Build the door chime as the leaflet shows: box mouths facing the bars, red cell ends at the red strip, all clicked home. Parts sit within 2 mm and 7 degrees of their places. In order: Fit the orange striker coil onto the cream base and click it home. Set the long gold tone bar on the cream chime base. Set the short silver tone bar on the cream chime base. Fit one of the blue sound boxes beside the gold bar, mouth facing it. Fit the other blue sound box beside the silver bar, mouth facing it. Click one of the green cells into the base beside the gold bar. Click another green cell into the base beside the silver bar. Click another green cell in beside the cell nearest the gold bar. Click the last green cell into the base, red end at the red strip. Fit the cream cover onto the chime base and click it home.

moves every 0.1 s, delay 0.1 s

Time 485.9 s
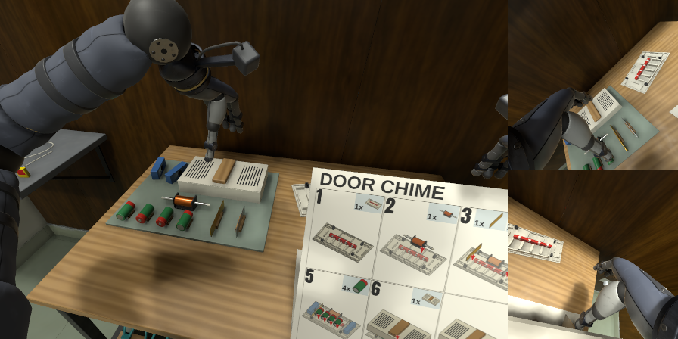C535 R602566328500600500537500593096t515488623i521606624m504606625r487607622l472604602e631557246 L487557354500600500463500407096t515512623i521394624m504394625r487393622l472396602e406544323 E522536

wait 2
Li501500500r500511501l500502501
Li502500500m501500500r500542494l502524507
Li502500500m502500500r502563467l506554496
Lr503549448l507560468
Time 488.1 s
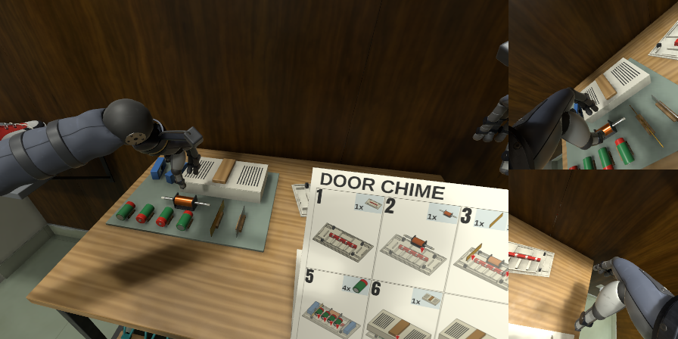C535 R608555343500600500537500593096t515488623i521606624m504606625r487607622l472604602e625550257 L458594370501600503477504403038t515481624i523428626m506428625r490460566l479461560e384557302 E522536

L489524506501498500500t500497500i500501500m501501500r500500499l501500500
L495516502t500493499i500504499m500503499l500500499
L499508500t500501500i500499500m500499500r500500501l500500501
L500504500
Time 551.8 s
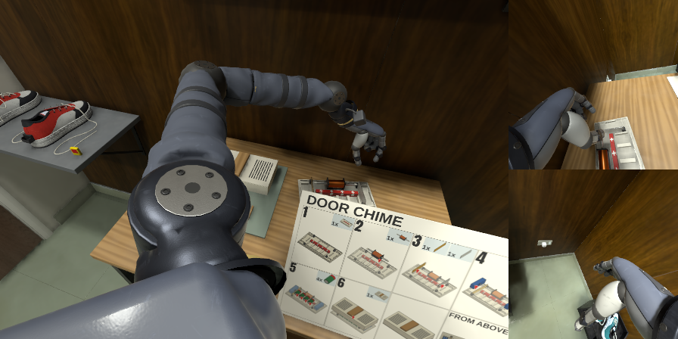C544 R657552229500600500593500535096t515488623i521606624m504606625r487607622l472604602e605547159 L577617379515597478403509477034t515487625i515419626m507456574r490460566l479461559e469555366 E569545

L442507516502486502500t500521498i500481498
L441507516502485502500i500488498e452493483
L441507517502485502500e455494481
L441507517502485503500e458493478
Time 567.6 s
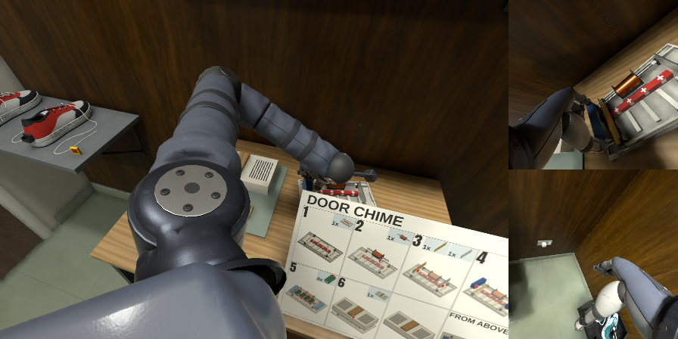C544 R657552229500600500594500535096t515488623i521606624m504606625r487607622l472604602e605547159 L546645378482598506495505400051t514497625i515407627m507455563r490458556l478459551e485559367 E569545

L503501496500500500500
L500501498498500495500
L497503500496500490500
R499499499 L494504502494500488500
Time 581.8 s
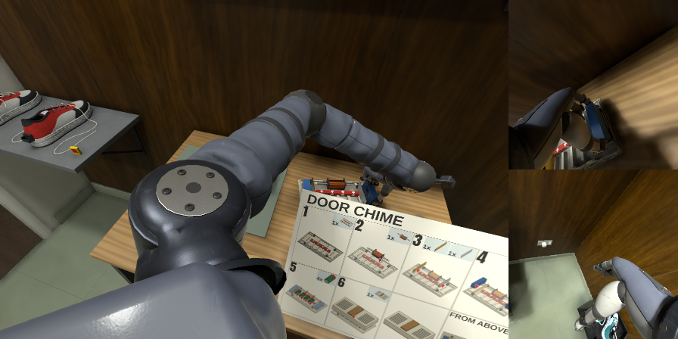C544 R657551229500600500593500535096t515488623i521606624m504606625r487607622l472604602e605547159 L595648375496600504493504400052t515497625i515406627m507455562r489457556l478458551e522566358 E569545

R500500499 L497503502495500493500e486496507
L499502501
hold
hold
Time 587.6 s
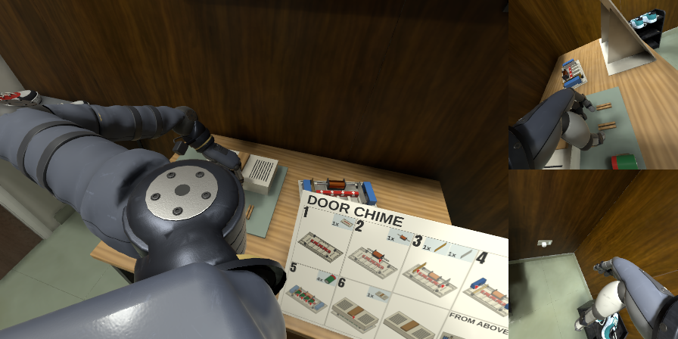C544 R657552229500600500593500535096t515488623i521606624m504606625r487607622l472604602e605547159 L479633366498597477401501511028t515483624i515424625m507456575r490460566l478461560e414555326 E569545

L466514498498514502500
R501500501 L483514500499507502500
L495511500
L500506500500501501500
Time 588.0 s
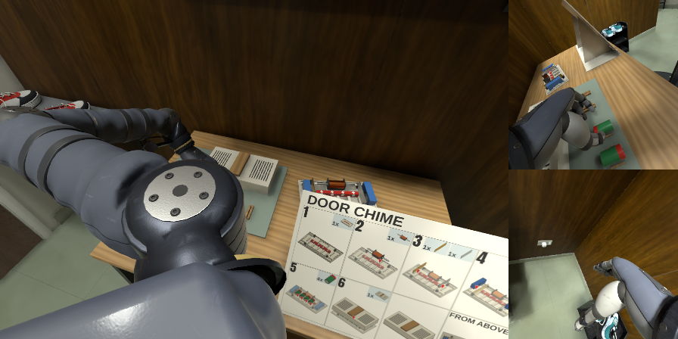C544 R657552229500600500594500535096t515488623i521606624m504606625r487607622l472604602e605547159 L464639365493597475405501531028t515483624i515424625m507456575r490460566l478461560e414557326 E569545

L500503500
hold
hold
hold
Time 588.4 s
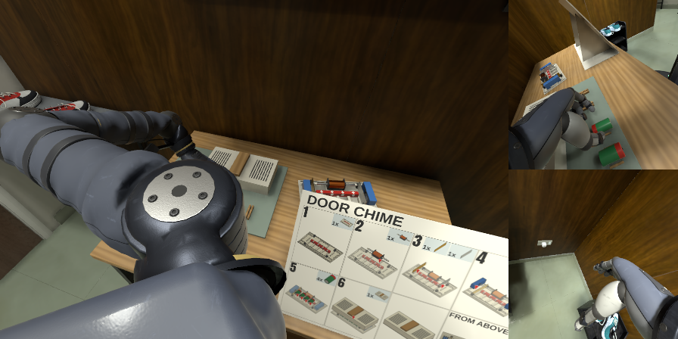C544 R657552229500600500594500535096t515488623i521606624m504606625r487607622l472604602e605547159 L464640365492597476405500532028t515483624i515424625m507456575r490460566l478461560e415557327 E569545

L500509500t500495500i500505500
L500519499500499500500
L500521499t500495500
L500517500t500496500i500504500
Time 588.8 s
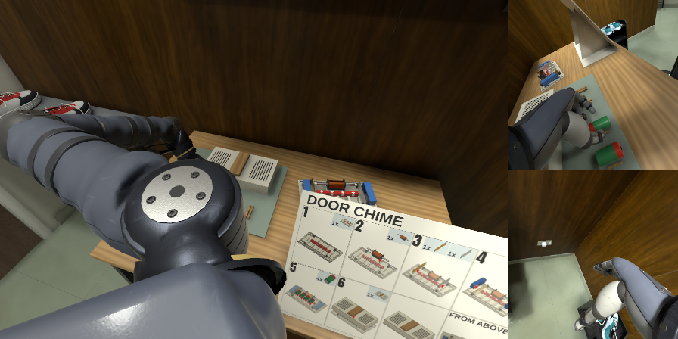C544 R657552229500600500593500535096t515488623i521606624m504606625r487607622l472604602e605547159 L464645365492597475405500531022t515479624i515428625m507456575r490460566l478461560e415559328 E569545

L500512500t500496500i500504500
L500508500t500496500i500504500
Lt500496500i500504500
R500500499 Lt500496500i500504500
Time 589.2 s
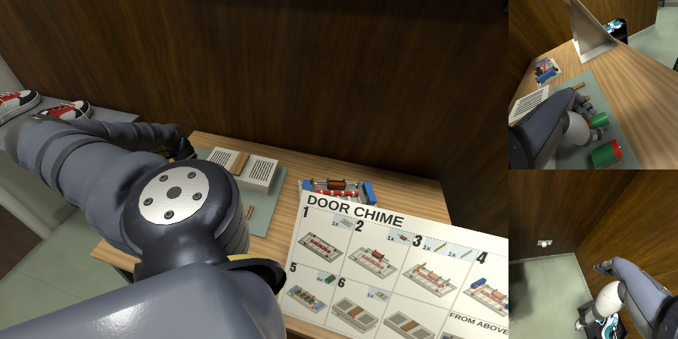C544 R657552229500600500593500535096t515488623i521606624m504606625r487607622l472604602e605547159 L464650365492597475405500531014t515474624i515433625m507456575r490460566l478461560e416562329 E569545

Lt500501500i500504500
Lt500501500i500505500
Li500505500
Lt500495499i500504499
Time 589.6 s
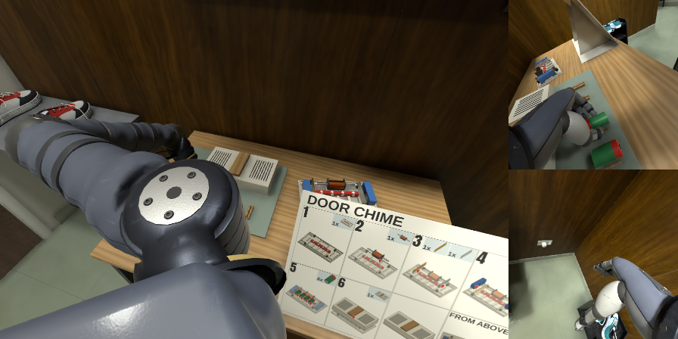C544 R657552229500600500593500535096t515488623i521606624m504606625r487607622l472604602e605547159 L464650365492597476405500531013t515475625i515436626m507456575r490460566l478461560e416562329 E569545

Lt501486497i502510497m500500497r500499498l501500498
Lt502478493i503517493r500500497
Lt502478493i503519492m500500497r500500497l501500497
R500500500 Lt501478493i503520492m500500497r500500497
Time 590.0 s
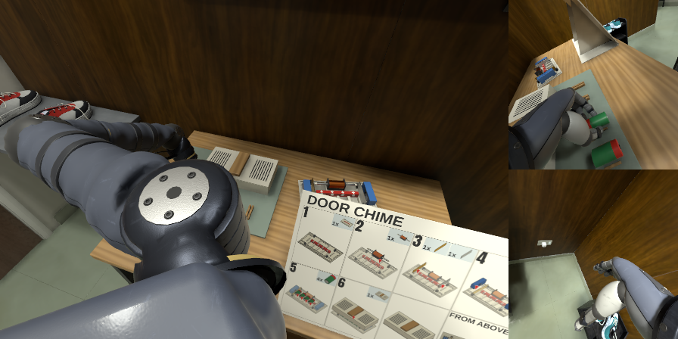C544 R657552229500600500593500535096t515488623i521606624m504606625r487607622l472604602e605547159 L464650365492597476405500531010t515472624i515438625m507456572r490460564l479461558e416562329 E569545

L500497499t502478493m500500497r500500497l501500497
L500494499m500500497r500500497
L500488500m500500497r500500497l500500498
L501480500m500500497r500499497l500500498
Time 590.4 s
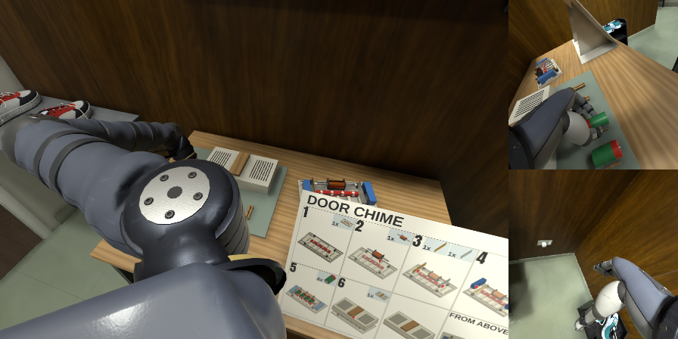C544 R657552229500600500594500535096t515488623i521606624m504606625r487607622l472604602e605547159 L464647365492597476405500531010t515472624i515438625m507456568r490460560l479461555e416561328 E569545

L504469500
L510462500500499501500m500500497r500499498l500499498
L528468502500498502500
R500500500 L546481503501497503500
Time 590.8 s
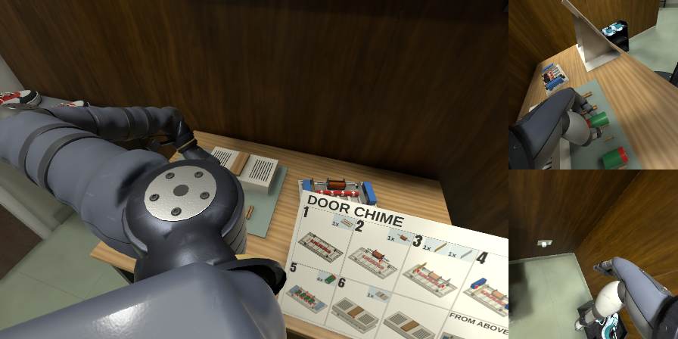C544 R657552229500600500593500535096t515488623i521606624m504606625r487607622l472604602e605547159 L467635365491597476405499530010t515472624i515438625m507456565r490459558l479460552e414556326 E569545

R500500500 L557492504501496503500m500499498r500499499l500499499
L560498504500495503500
R500500500 L559500504501495503500
R500500500 L558499504501495503500r499499499l500499499
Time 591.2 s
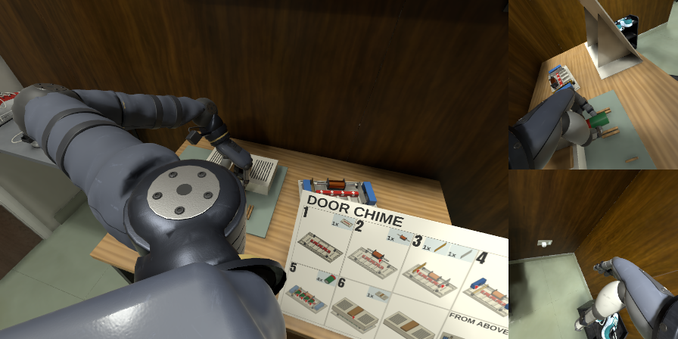C544 R657552229500600500593500535096t515488623i521606624m504606625r487607622l472604602e605547158 L491632366488596476403494524010t515472624i515438625m507455563r490458557l478459551e421553336 E569545

L558499504501495503500
L559500504501495503500
L559500503501495503500
L558500504501495503500
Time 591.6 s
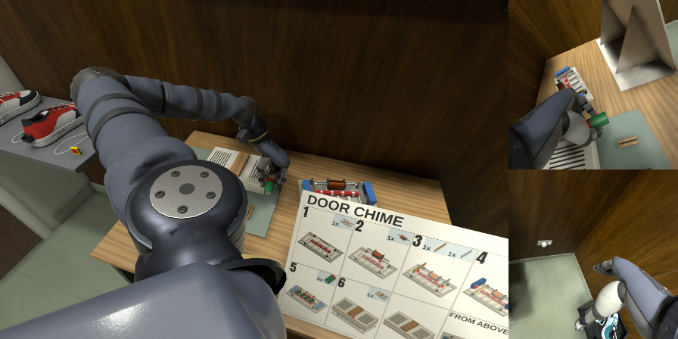C544 R657552229500600500594500535096t515488623i521606624m504606625r487607622l472604602e605547159 L516632368484596476402488517010t515472624i515438625m507455563r489458556l478458551e435552350 E569545

L558500504501495503500
L559499504501495503500
L559501503501496503500
L555505503501496502500
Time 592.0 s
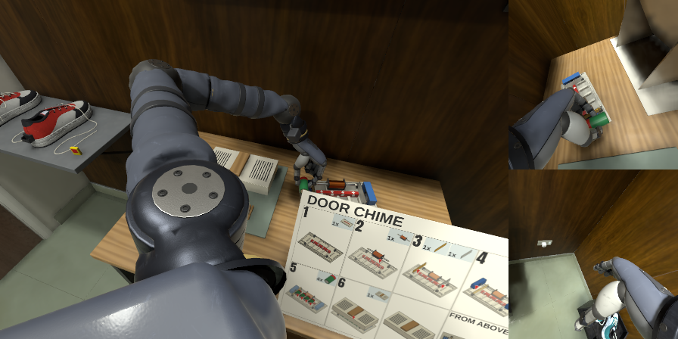C544 R657552229500600500594500535096t515488623i521606624m504606625r487607622l472604602e605547159 L545632370481595475402482509010t515472624i515438625m507455563r489458556l478458551e461554364 E569545

L540515503501497502500
L522523502501498501500
R499499500 L507521501
L500513500
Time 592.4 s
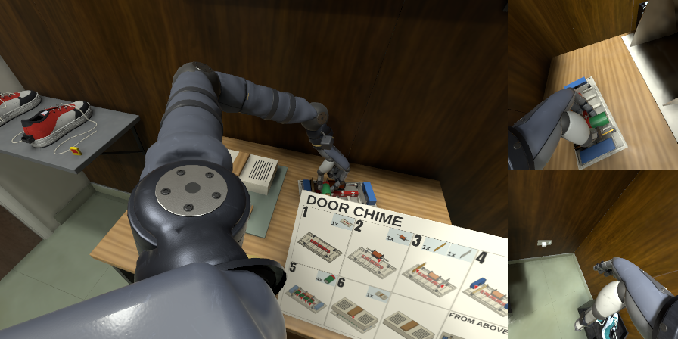C544 R657552229500600500594500535096t515488623i521606624m504606625r487607622l472604602e605547159 L557639370479595475402480506010t515472624i515438625m507455563r489458556l478458551e473557366 E569545

L499507500
hold
R500500499
R500500499
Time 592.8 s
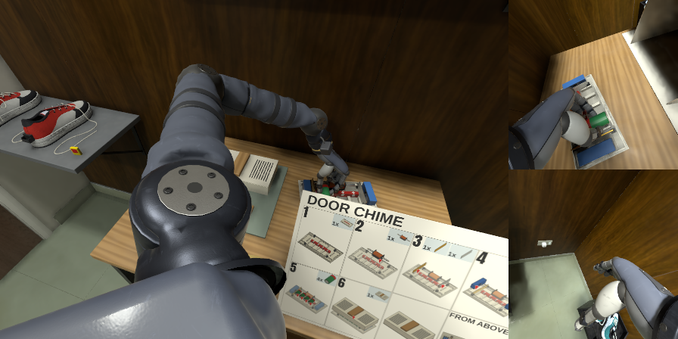C544 R657552229500600500593500535096t515488623i521606624m504606625r487607622l472604602e605547159 L557642370480595475402481506010t515472624i515438625m507455563r489458556l478458551e475558367 E569545

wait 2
R500500500
L500500500
L500504501498499500500
L500508501496499500500
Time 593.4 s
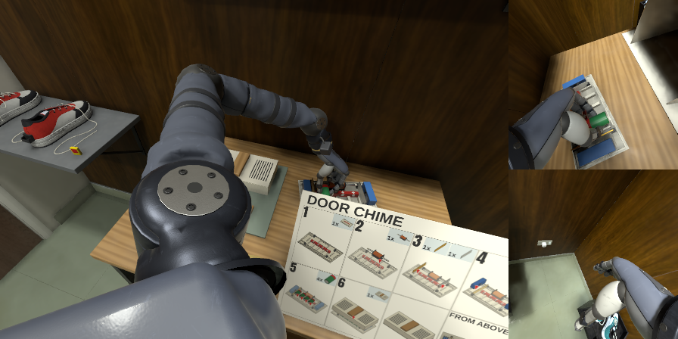C544 R657552229500600500594500535096t515488623i521606624m504606625r487607622l472604602e605547159 L557642370480595475402481506010t515472624i515438625m507455563r489458556l478458551e475558367 E569545

L500510501497499500500
L500510500
L499509500
L499507499
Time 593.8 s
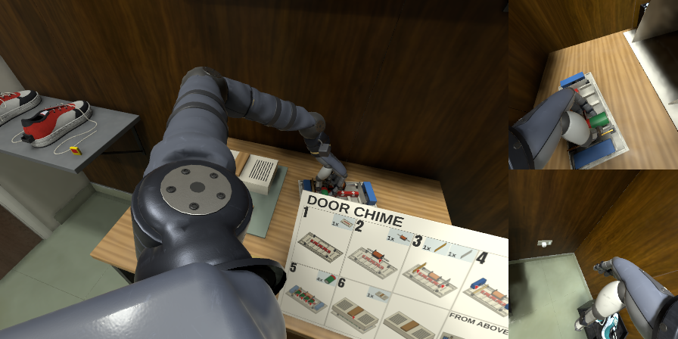C544 R657552229500600500594500535096t515488623i521606624m504606625r487607622l472604602e605547159 L557646371480594472402481505010t515472624i515438625m507455563r489458556l478458551e476559367 E569545

L500505499
L500504499
L500503500
L500502500
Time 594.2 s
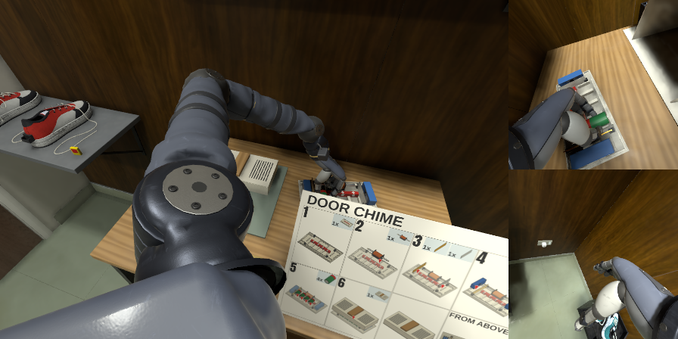C544 R657552229500600500593500535096t515488623i521606624m504606625r487607622l472604602e605547159 L557649370480594472402481505010t515472624i515438625m507455563r489458556l478458551e477560367 E569545

hold
hold
L501501500
hold
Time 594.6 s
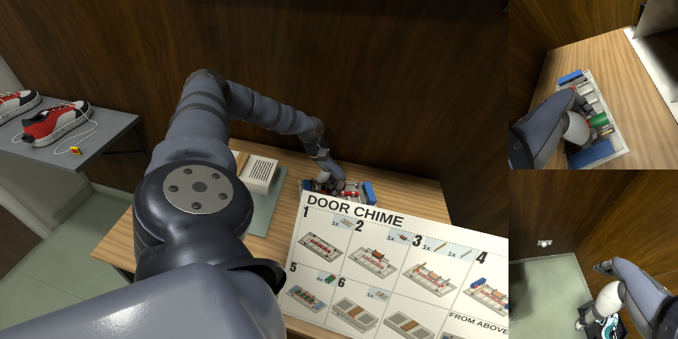C544 R657552229500600500593500535096t515488623i521606624m504606625r487607622l472604602e605547159 L557649371480594472402481505010t515472624i515438625m507455563r489458556l478458551e478560367 E569545

L500502499t502483495i502514495
Lt501494499i501505499e503497501
Lt500501500i500499500
Lt500502500i500497500
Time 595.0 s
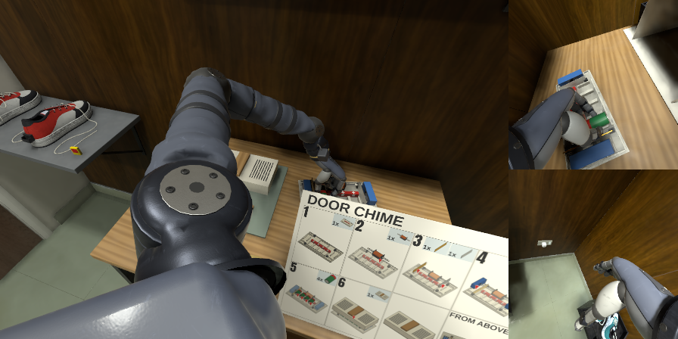C544 R657551229500600500594500535096t515488623i521606624m504606625r487607622l472604602e605547159 L557649371481594472402481505012t515474625i515438625m507455563r489458556l478458551e478559367 E569545

hold
L499500500
L498500500i500497501
L497498500t500501500
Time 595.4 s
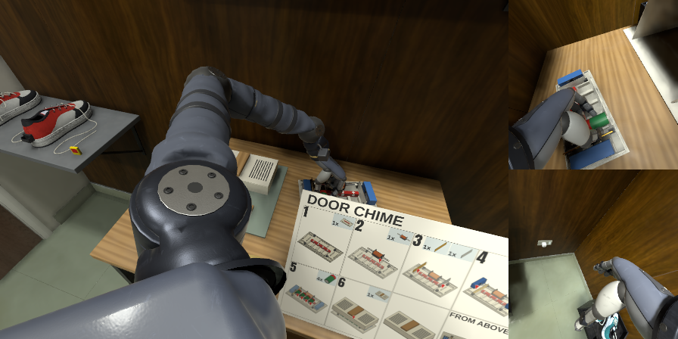C544 R657551229500600500594500535096t515488623i521606624m504606625r487607622l472604602e605547159 L557648370480594472402481505014t515474624i516436624m507455563r489458556l478458551e478559367 E569545

L497496500
L498490500t500503500i500499500
L499485500500498500500
L499488500503486499500
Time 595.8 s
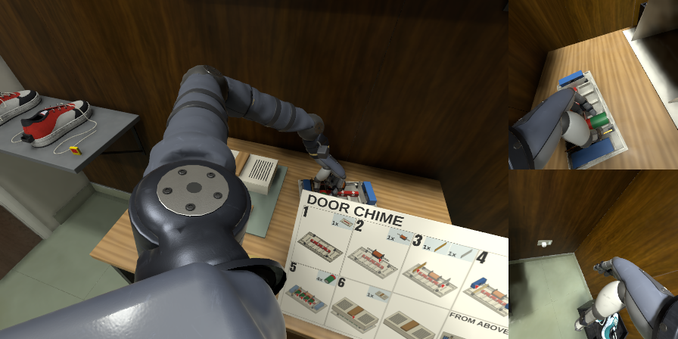C544 R657551229500600500593500535096t515488623i521606624m504606625r487607622l472604602e605547159 L556645370481594472402481504016t515476624i516434625m507455563r489458556l478458551e475558367 E569545

L498495500506475498500t500499500m500501505r500500503l501502504
L498498499506472498500i499499500m499501506r500501504l500501503
L499499498505474498500m499500506r500502507l501502506
L500500498505475498500i500499500m499499504r500500504l500501503
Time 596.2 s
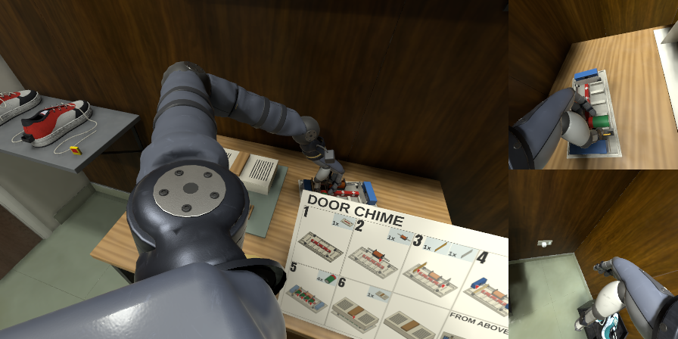C544 R657551229500600500593500535096t515488623i521606624m504606625r487607622l472604602e605547159 L556643370493597475407485466015t515475624i515433625m506456568r490459560l478460555e467556365 E569545

L500499498506475499500m500499504r500499503l500500503
L500499499506474500500m500500502r500500502l500500502
R500500499 L500499499506472501500m500500502r500500502
L500499499507472501500m500500502
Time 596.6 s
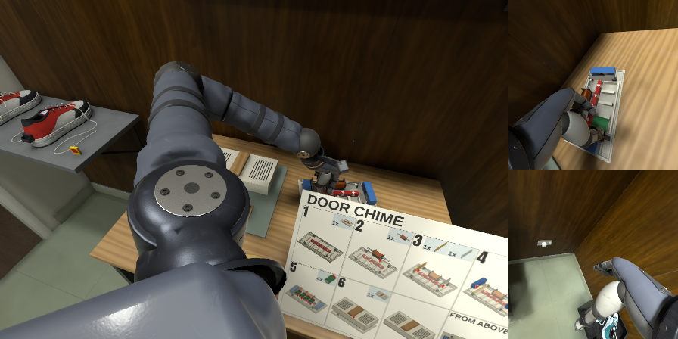C544 R657551229500600500593500535096t515488623i521606624m504606625r487607622l472604602e605547159 L556643370501598481423489437016t515475624i515432625m506456571r490459564l478460558e465556365 E569545

L500499499508467502500r500501501l501500501
R500500501 L500499499509458504500
L501498499509458505500m500501501r500501501l501500501e546507506
L501499498507465506500
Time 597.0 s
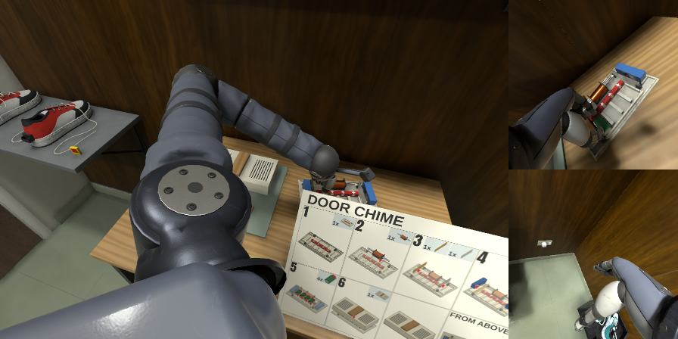C544 R657551229500600500594500535096t515488623i521606624m504606625r487607622l472604602e605547159 L556643370503600496474497404016t515475624i515432625m506456573r490460565l479461559e478558367 E569545

L501501500504477504500
L500506500501489502500m500500501
L499509500
R499499500 L499510500500500501500
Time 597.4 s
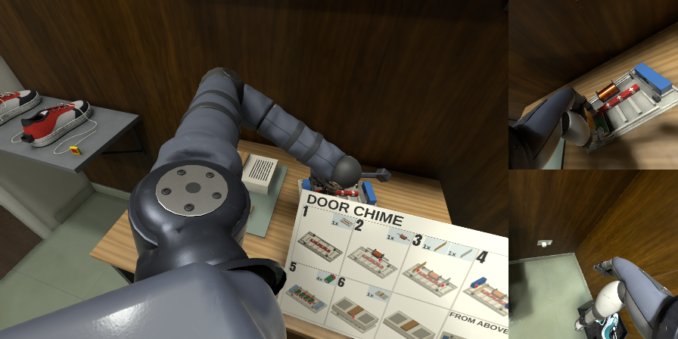C544 R657551229500600500594500535096t515488623i521606624m504606625r487607622l472604602e605546159 L556644370501600500495500400015t515475624i515432625m506457574r490460566l479461559e485560367 E569545

L500511499t500499500
R501501500 L500513499t501493499i501506499m500500499r500500499l500500499
L500512500t501493499m500500497r500500497l500500498
L499509500l500500497
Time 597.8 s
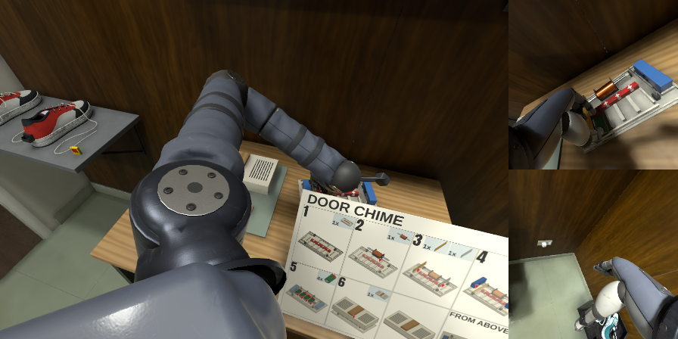C544 R657551229500600500593500536096t515488623i521606624m504606625r487607622l472604602e605547159 L557646370501600501495501400016t514475624i515431625m506457573r490460565l479461558e487561368 E569545

L499506500m500500497r500500497
L499500500m500500497r500499498l500499498
L500492500
L500483500
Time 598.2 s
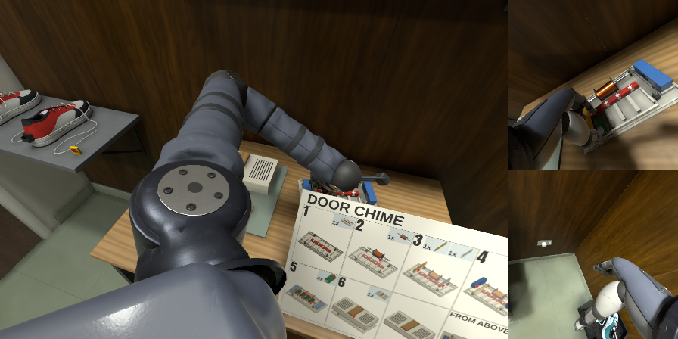C544 R657551229500600500593500535096t515488623i521606624m504606625r487607622l472604602e605547158 L556645369500600500495500400010t516471624i516435625m506457569r490459562l478460556e486560367 E569545

L499480500t500504501i499497501m500500505r500501505l501502503
R499499499 L499484500t499505501
L499492500m500500503r500501503
Lm500500501r500500501l500500501
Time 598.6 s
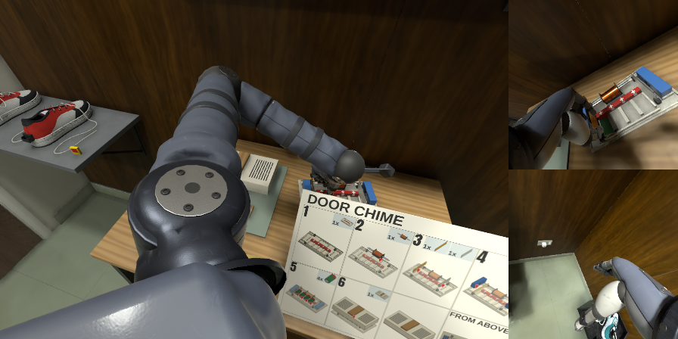C544 R657551229500600500594500535096t515488623i521606624m504606625r487607622l472604602e605547159 L556639370500600500495500400014t515473624i515432626m506457574r490460566l479462558e484559368 E569545

Ll500499501
hold
L500499500
L499495500t500508500i500492500
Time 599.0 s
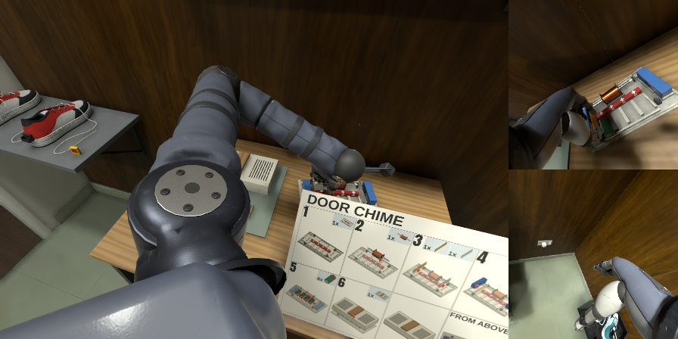C544 R657551229500600500593500535096t515488623i521606624m504606625r487607622l472604602e605546159 L556639370500600500495500400014t515474624i515432626m507457574r490460566l479461560e484559367 E569545

L498488501500499500500t500509500
L487485502500495501500
L469489505500489502500
L454494508500484503500
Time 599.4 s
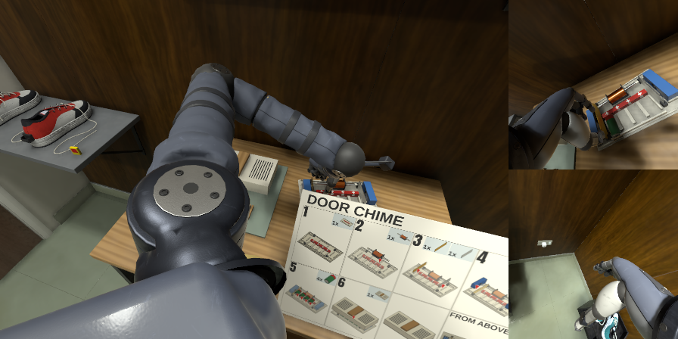C544 R657551229500600500593500535096t515488623i521606624m504606625r487607622l472604602e605546159 L549634371499600500503500400027t515482624i515424626m507457574r490460566l479461560e478557367 E569545

L445498510499481503500
L443500510499480503500
R500500499 L442500508499479504500
L442500505499479504500
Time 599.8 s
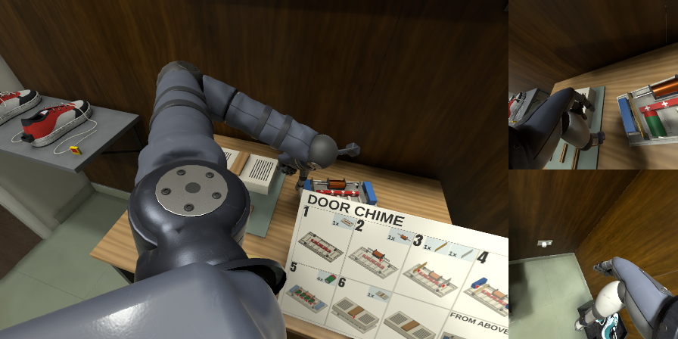C544 R657551229500600500593500535096t515488623i521606624m504606625r487607622l472604602e605546159 L525633375495600498532500405027t515483624i515424626m507457574r490460566l479461560e462555364 E569545

L441500502499479504500
Re500500499 L441500500498480503500e461496483
L441500500498480503500e460496481
R500499501 L441500499498479503500e462496479
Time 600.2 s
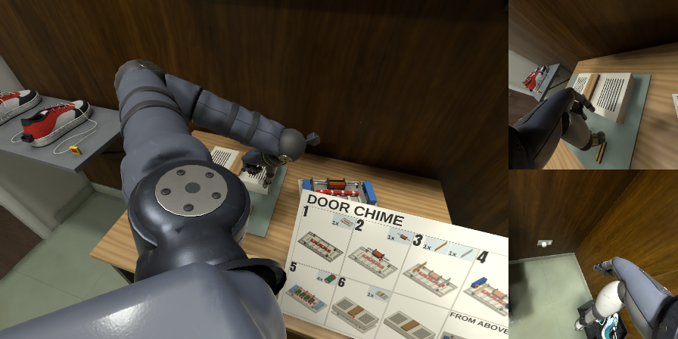C544 R657551229500600500593500536096t515488623i521606624m504606625r487607622l472604602e605546159 L503633376492599494556500417027t515483624i515424626m507457574r490460566l479461560e450553359 E569545

L440500498498479503500e465495476
L441500496497479503500e465494474
L441500493497479503500e467494472
L442500491497479502500e469494470
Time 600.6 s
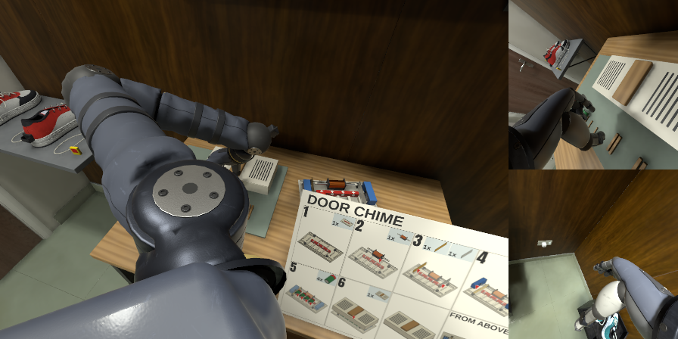C544 R657551229500600500593500535096t515488623i521606624m504606625r487607622l472604602e605546159 L477633374491599488579500439027t515483624i515424626m507457574r490460566l479461560e433551349 E569545

L442500489497480502500e470492468
L449504490497482502500e478494474
L461512492498487501500e487498483
R500501499 L477516496499492501500
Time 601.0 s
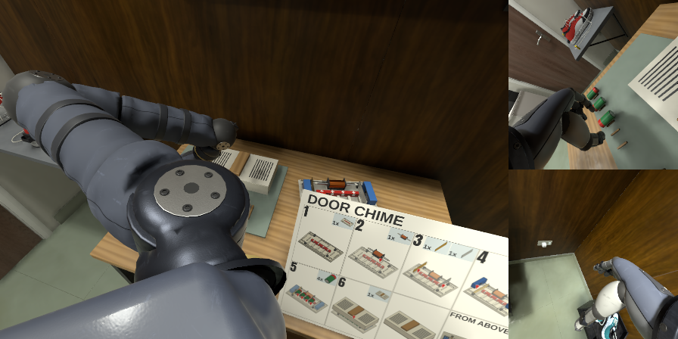C544 R657551229500600500593500535096t515488623i521606624m504606625r487607622l472604602e605546159 L454634370493598481593500464027t515483624i515424626m507457574r490460566l479461560e421548336 E569545

L491514499
R500500501 L498509500
R500500501
L500501499
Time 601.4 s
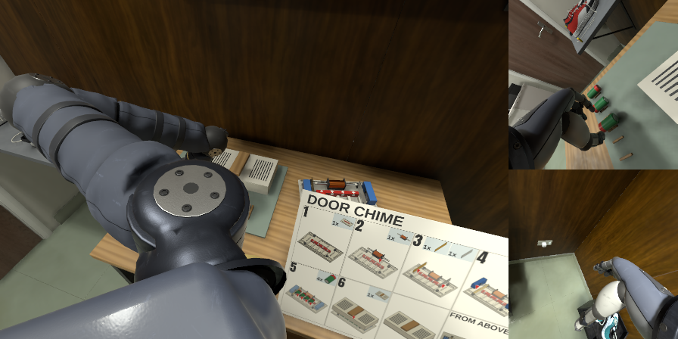C544 R657551229500600500593500536096t515488623i521606624m504606625r487607622l472604602e605546159 L450640369493598480595500468027t515483624i515424626m507457574r490460566l479461560e420548335 E569545

R500500499
L500500500
hold
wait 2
L500509500t500494500i500506500
